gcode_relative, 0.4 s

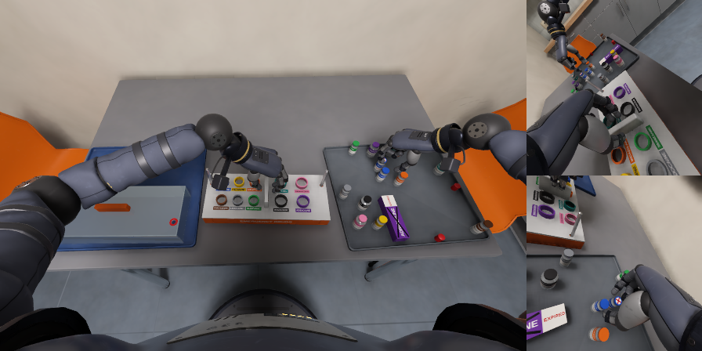R 508 -360 814, 0 0 -100, 66 75 0, 17, tips 15 25 124, 15 69 125, 6 44 74, -10 40 66, -22 39 59. L 438 -13 817, 2 -2 -100, 3 100 -2, 26, tips 15 -26 124, 24 -67 125, 7 -67 126, -10 -40 63, -21 -39 59. Base. Head -1 58. Camera 119 -1 1376, 53 0 -85, -1 -100 0

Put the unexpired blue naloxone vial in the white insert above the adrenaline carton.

T1 G91 G1 X0.0 Y-0.7 Z-24.1 A0.0 B0.0 C0.0 S17.0
T2 G91 G1 X-7.4 Y54.8 Z39.3 A0.0 B-0.1 C12.8 S25.9
T2 M100 (ring) 0.1 0.3 2.6
T2 M100 (little) 0.4 0.2 1.3
